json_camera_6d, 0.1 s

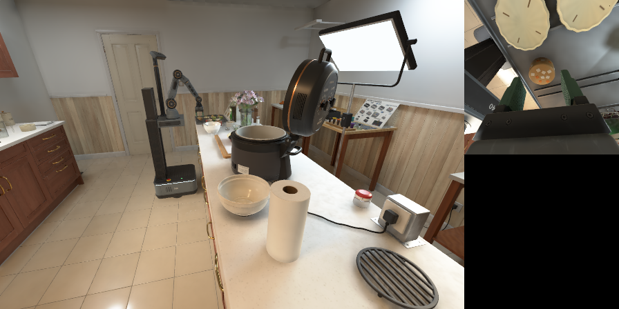R -389 -471 2326, 1 92 40, 100 -4 6, 63. Base. Camera 545, -1 -92 -40
{"arm": {"position": [-0.389, -0.471, 2.326], "rotation": [-0.075, -0.396, 0.915, 0.997, -0.042, 0.063], "gripper": 0.063}, "base": [0.000, 0.000, 0.000]}

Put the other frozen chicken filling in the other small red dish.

{"arm": {"position": [-0.388, -0.455, 2.334], "rotation": [-0.075, -0.396, 0.915, 0.997, -0.043, 0.063], "gripper": 0.063}, "base": [0.000, 0.000, 0.000]}
